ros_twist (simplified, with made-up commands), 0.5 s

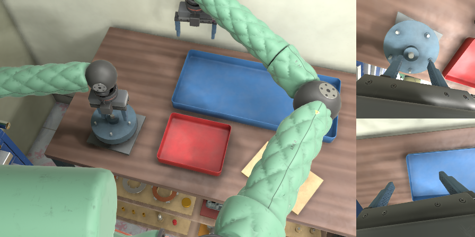R 909 -119 181, 0 0 -100, 0 -100 0, 110. L 580 107 120, 0 0 -100, 0 -100 0, 61. Camera -19 -217 1149, 51 10 -85, 14 -99 -3

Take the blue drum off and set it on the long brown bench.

right_twist: {linear: {x: 0.000, y: -0.001, z: 0.000}, angular: {x: 0.00, y: 0.00, z: 0.00}}
right_gripper: {position: 0.110}
left_twist: {linear: {x: 0.015, y: 0.023, z: -0.046}, angular: {x: 0.00, y: 0.00, z: 0.00}}
left_gripper: {position: 0.061}
